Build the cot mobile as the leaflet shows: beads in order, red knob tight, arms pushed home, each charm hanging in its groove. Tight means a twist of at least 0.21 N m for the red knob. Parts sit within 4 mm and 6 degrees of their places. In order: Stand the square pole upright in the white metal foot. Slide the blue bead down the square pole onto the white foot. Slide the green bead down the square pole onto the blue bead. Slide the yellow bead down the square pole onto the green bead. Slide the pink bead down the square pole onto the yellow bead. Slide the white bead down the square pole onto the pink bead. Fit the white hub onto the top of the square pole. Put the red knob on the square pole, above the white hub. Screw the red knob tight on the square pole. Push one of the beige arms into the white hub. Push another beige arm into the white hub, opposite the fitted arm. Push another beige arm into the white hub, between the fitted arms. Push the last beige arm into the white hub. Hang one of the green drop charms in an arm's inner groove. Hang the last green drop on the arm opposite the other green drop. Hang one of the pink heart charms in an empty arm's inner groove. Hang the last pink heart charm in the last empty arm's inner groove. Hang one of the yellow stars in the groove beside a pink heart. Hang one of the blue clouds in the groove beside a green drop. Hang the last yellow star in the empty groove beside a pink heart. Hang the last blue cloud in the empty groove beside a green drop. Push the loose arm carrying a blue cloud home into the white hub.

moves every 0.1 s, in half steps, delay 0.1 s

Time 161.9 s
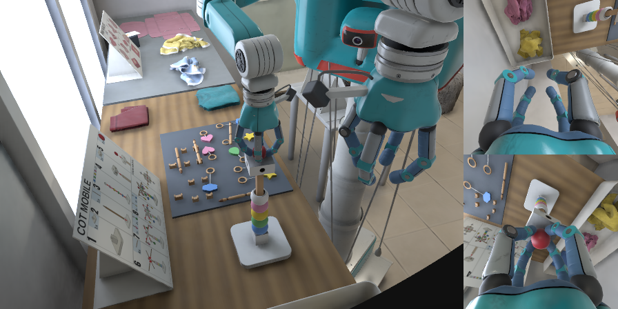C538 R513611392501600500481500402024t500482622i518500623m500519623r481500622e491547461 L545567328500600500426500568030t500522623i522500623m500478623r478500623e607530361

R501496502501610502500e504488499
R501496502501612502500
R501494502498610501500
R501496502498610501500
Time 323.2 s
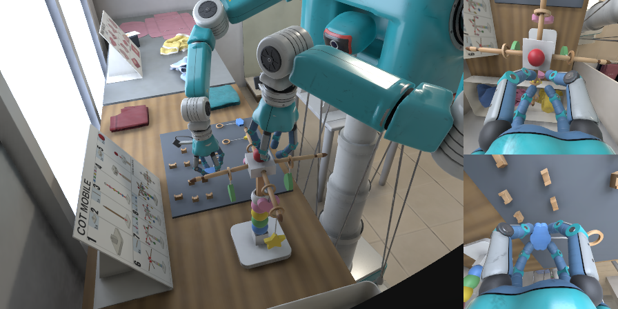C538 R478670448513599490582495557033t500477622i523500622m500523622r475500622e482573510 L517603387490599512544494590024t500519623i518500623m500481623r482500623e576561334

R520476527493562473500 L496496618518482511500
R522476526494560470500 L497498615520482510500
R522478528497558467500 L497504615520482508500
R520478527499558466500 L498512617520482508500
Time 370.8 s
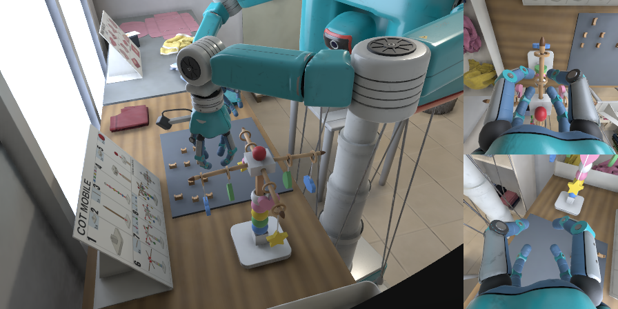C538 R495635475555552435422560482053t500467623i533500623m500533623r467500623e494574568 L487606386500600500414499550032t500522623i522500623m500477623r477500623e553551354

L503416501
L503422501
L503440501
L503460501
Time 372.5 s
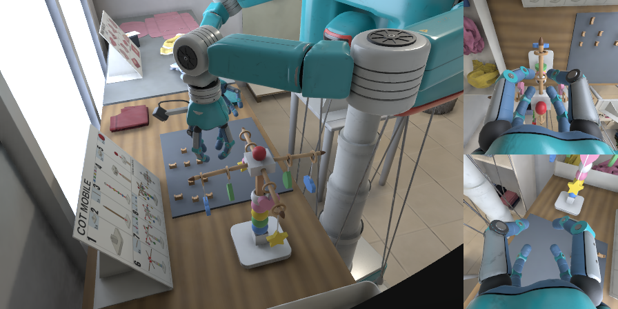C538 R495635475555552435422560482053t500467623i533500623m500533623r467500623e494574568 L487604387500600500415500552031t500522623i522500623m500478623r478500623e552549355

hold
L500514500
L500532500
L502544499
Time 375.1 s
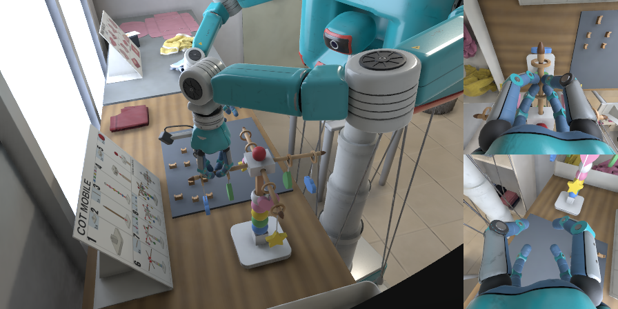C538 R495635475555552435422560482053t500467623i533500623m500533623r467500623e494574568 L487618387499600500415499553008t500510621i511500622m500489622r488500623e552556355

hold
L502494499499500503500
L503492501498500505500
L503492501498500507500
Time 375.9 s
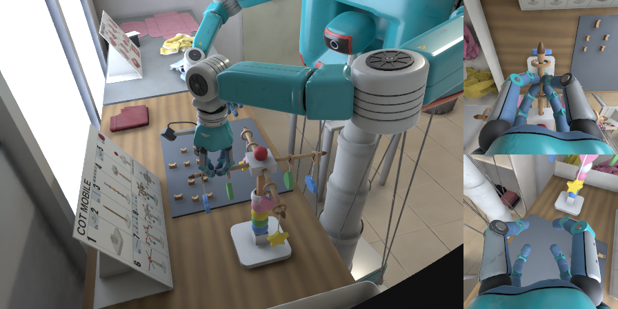C538 R495635475555552435422560482053t500467623i533500623m500533623r467500623e494574568 L487617387494600499415496553008t500510621i511500622m500489621r488500623e554555353

L514498504
hold
hold
hold
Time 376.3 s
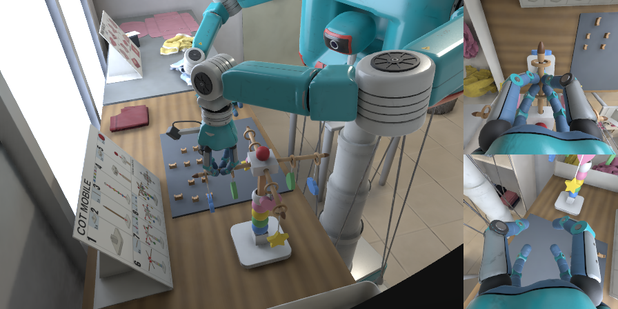C538 R495635475555552435422560482053t500467623i533500623m500533623r467500623e494574568 L489617387494600499415496553008t500510621i511500622m500489621r488500623e555555352

hold
hold
hold
hold
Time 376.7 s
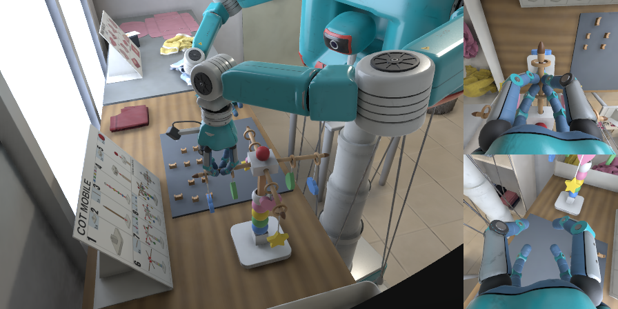C538 R495635475555552435422560482053t500467623i533500623m500533623r467500623e494574568 L489617387494600499415496553008t500510621i511500622m500489621r488500623e555555352

Lt500490495m499518489
Lm499518489
Lm499518489
Lm499518489
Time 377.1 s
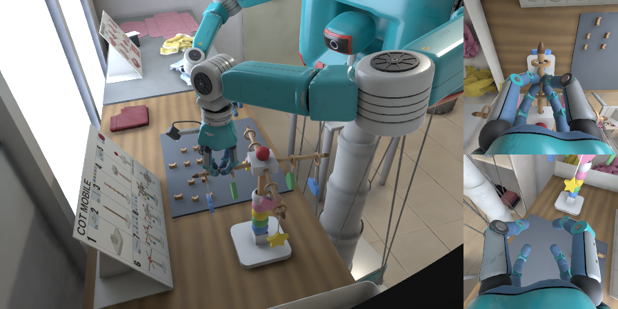C538 R495635475555552435422560482053t500467623i533500623m500533623r467500623e494574568 L489617387494600499415496553008t500510621i511500622m500489621r488500623e555555352

Lm499518489r521500486
Lm499518489
Lm499518489
Lm499518489
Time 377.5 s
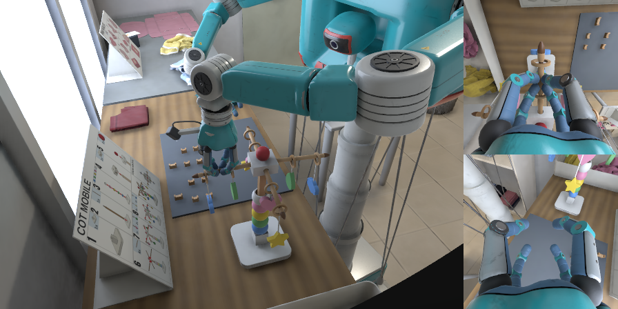C538 R495635475555552435422560482053t500467623i533500623m500533623r467500623e494574568 L489617387494600499415496553008t500510621i511500622m500489622r489500622e555555352

L500498500501500497500i480500487m499518489
L498500501m499518489
L496500501501500497500m499518489
L496500499501500496500m499518489
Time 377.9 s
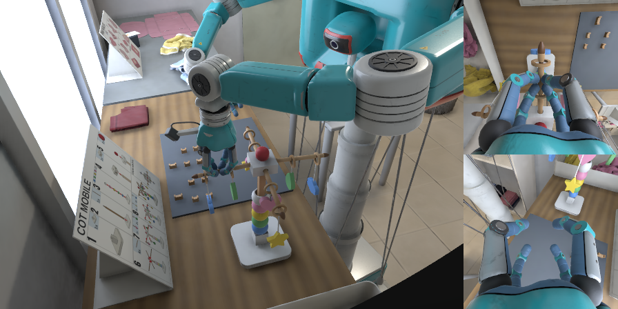C538 R495635475555552435422560482053t500467623i533500623m500533623r467500623e494574568 L489617387496600499415497553008t500510621i511500622m500489622r489500622e554556353

L495500498501500496500m499518489
L497500499501500496500m499518489
Lm499518489
Lm499518489
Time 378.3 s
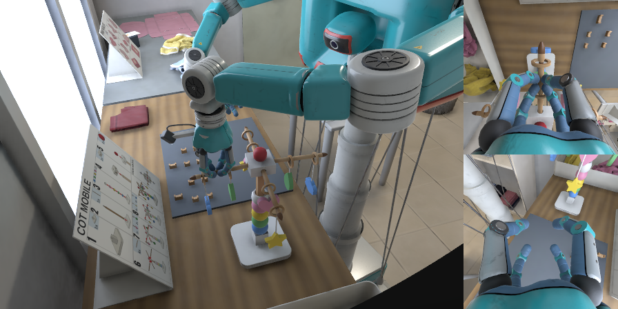C538 R495635475555552435422560482053t500467623i533500623m500533623r467500623e494574568 L487617387499600500415499553008t500510621i511500622m500489622r489500622e553556355

Lm499518489
Lm499518489
Lm499518489
Lm499518489
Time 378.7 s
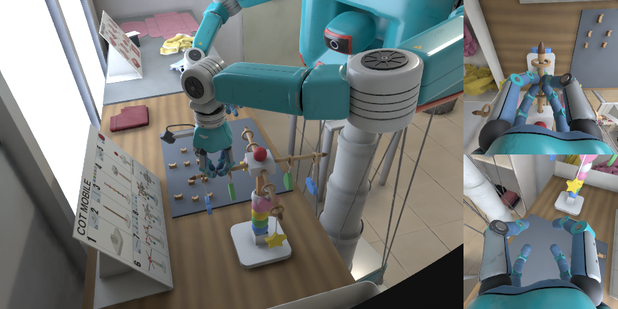C538 R495635475555552435422560482053t500467623i533500623m500533623r467500623e494574568 L487617387499600500415500553008t500510621i511500622m500489622r489500622e552556355

Lm499518489
Lm499518489
L502498499500498500500m499518489
Lm499518489
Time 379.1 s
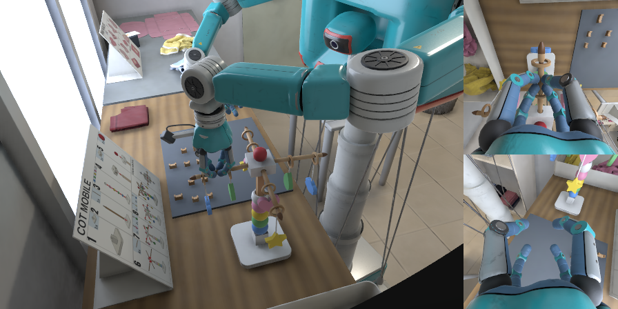C538 R495635475555552435422560482053t500467623i533500623m500533623r467500623e494574568 L487617387499600500415500553008t500510621i511500622m500489622r489500622e552556355

L502500499500498500500i480499487m499518489
Li480499487m499518489
L503498501500498500500i480499487m499518489
Li480499487m499518489r520499487
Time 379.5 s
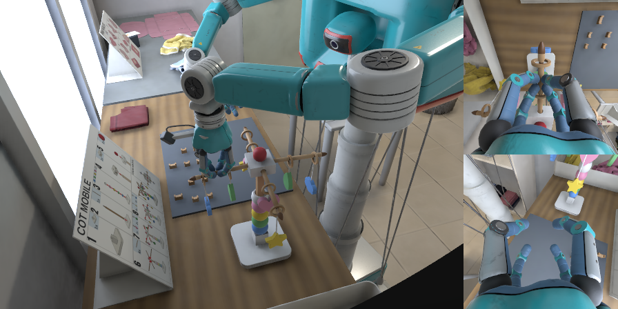C538 R495635475555552435422560482053t500467623i533500623m500533623r467500623e494574568 L487617386499600500414499551008t500510621i511500622m500489622r489500622e553556355

L502500499500498500500i480499487m499518489r520499487
Li480499487m499518489r520499487
L503500501500498500500i480499487m499518489r520499487
L503498501500496500500i480499487m499518489r520499487
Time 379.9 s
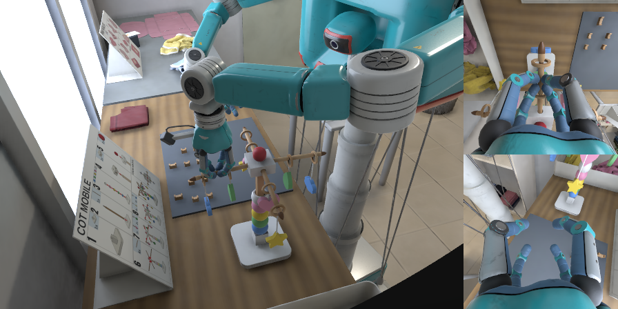C538 R495635475555552435422560482053t500467623i533500623m500533623r467500623e494574568 L487617386499600500413500550008t500510621i511500622m500489622r489500622e553556355

Li480499487m499518489r520499487
Li480499487m499518489r520499487
L502500499500498500500i480499487m499518489r520499487
Li480499487m499518489r520499487
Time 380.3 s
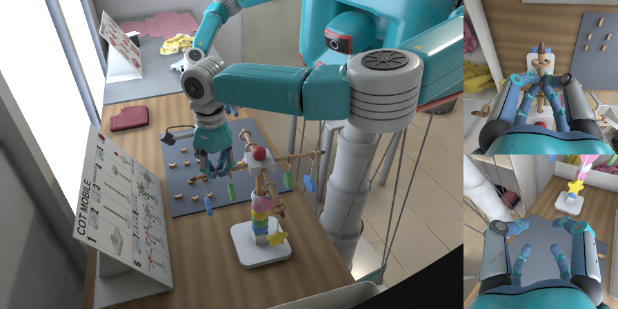C538 R495635475555552435422560482053t500467623i533500623m500533623r467500623e494574568 L487617386499600500413500549008t500510621i511500622m500489622r489500622e553556355

L504500501500498500500i480499487m499518489r520499487
Li480499487m499518489r520499487
L503500501i480499487m499518489r520499487
Li480499487m499518489r520499487
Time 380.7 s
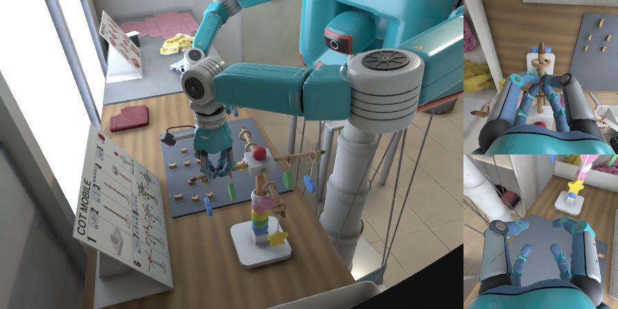C538 R495635475555552435422560482053t500467623i533500623m500533623r467500623e494574568 L488617386499600500412500548008t500510621i511500622m500489622r489500622e553556354

Li480499487m499518489r520499487
Li480499486m499518488r520499487
Li480499486m499518488r520499487
Li480499486m499518488r520499487
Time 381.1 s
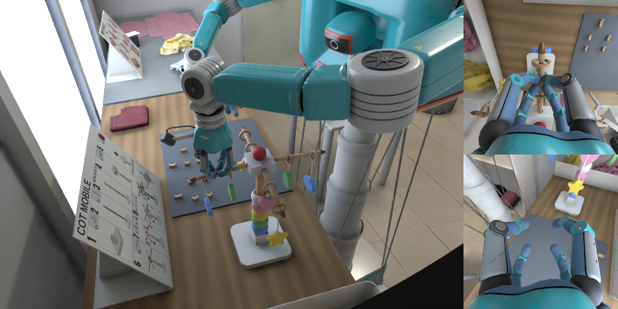C538 R495635475555552435422560482053t500467623i533500623m500533623r467500623e494574568 L488617386499600500412500548008t500510621i511500622m500489622r489500622e553556355

Li481499487m499517489r519499488
Lt500495498i490500495m499509496r510500495
Lt500501500i501500500m500500501r500500501
Lt500502500i502500500m500498500r498500500
Lt500503500i503500500m500497500r497500500
Lt500503500i504500500m500496499r497500499
Lt500509500i509500500m500492500r491500500
Lt500510501i510500501m500490501r490500501
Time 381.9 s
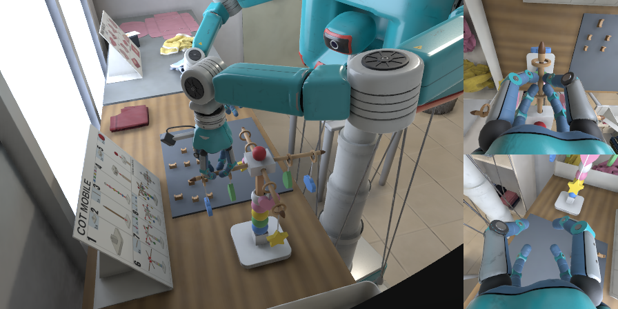C538 R495635475555552435422560482053t500467623i533500623m500533623r467500623e494574568 L488617386499600500412500547014t500513622i514500622m500486622r486500622e553556355

Lt500509501i507500501m500490501r491500501
Lt500504501m500496501r496500501
Lt500500501
Lt500499500m500502500
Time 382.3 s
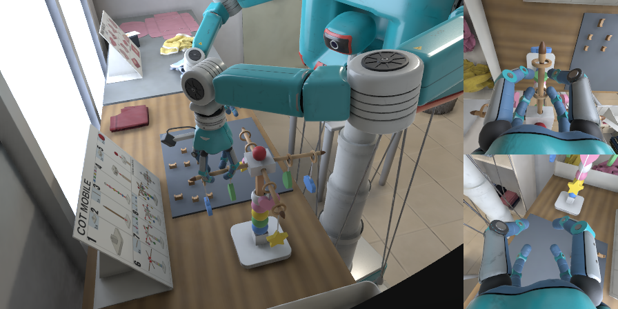C538 R495635475555552435422560482053t500467623i533500623m500533623r467500623e494574568 L488618386500600500412500548034t500524623i522500623m500476623r477500623e553556355

hold
Lm500501500
hold
L502486499
L502468499
L503450501
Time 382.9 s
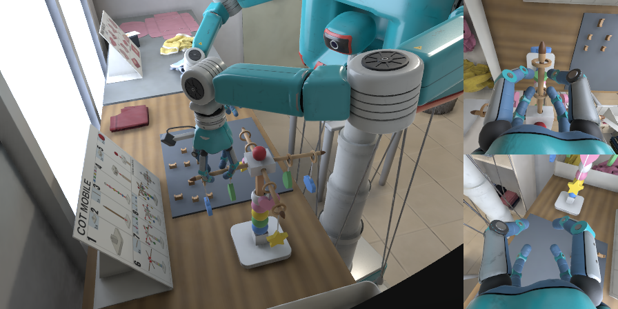C538 R495635475555552435422560482053t500467623i533500623m500533623r467500623e494574568 L488617386499600500412500548032t500522623i522500623m500477623r477500623e553556354

L503440501
L502432493
L504422482
L507418472
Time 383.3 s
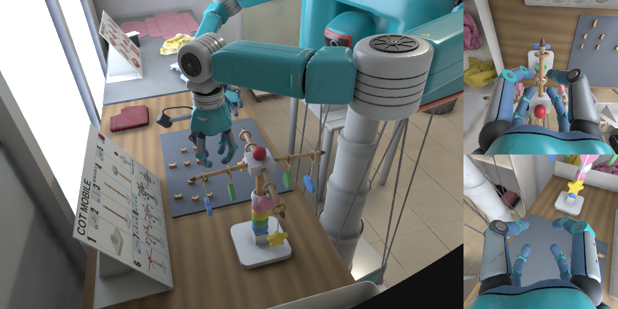C538 R495635475555552435422560482053t500467623i533500623m500533623r467500623e494574568 L488605386499600500412499548032t500522623i523500623m500477623r477500623e553549353

L509420470
L507434472
L506450479
L505472490500500500500
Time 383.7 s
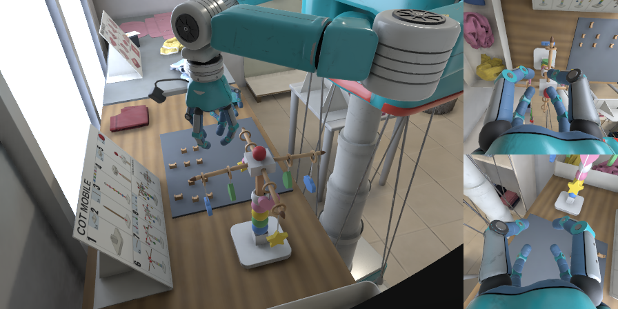C538 R495635475555552435422560482053t500467623i533500623m500533623r467500623e494574568 L489589379499600500412499548032t500522623i523500623m500477623r477500623e556541350

L503486497
L502496499
hold
hold
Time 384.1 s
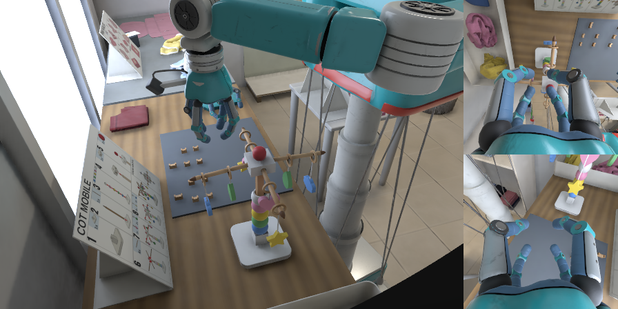C538 R495635475555552435422560482053t500467623i533500623m500533623r467500623e494574568 L489585378499600500412499548032t500522623i523500623m500477623r477500623e556539350

hold
hold
hold
hold
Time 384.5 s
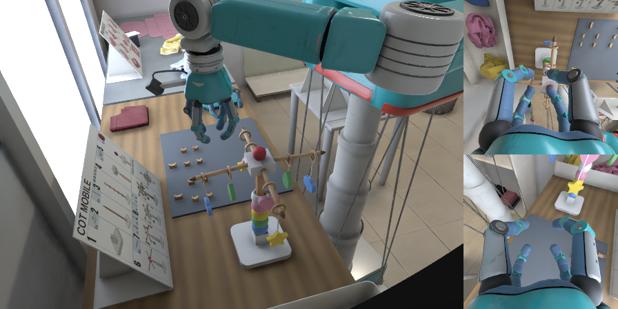C538 R495635475555552435422560482053t500467623i533500623m500533623r467500623e494574568 L489585378499600500412499548032t500522623i523500623m500477623r477500623e556539350

hold
hold
hold
hold
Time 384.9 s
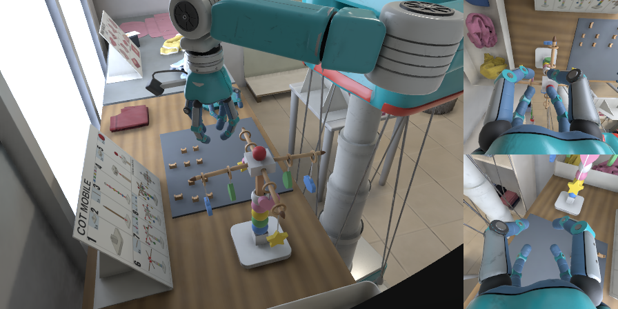C538 R495635475555552435422560482053t500467623i533500623m500533623r467500623e494574568 L489585378499600500412499548032t500522623i523500623m500477623r477500623e556539350

done
